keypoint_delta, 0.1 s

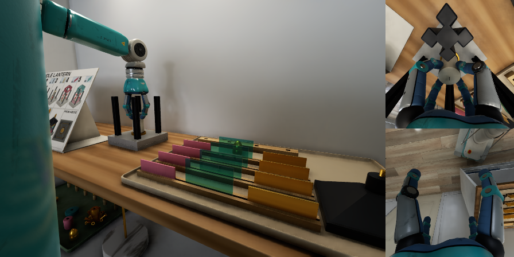R 369 -65 -113, 0 100 0, -15 0 99, 126, tips 0 -73 123, 72 0 123, 0 72 123, -72 0 123. L -197 84 614, -1 100 1, 52 0 85, 33, tips 0 24 123, 25 0 122, 0 -23 123, -22 0 123. Base. Head 51 12. Camera 986, 0 21 98, 100 0 0

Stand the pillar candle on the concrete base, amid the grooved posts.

R500500500 L500504500493500487508500512t500483492i476500488m501524487r525499487 B500500500
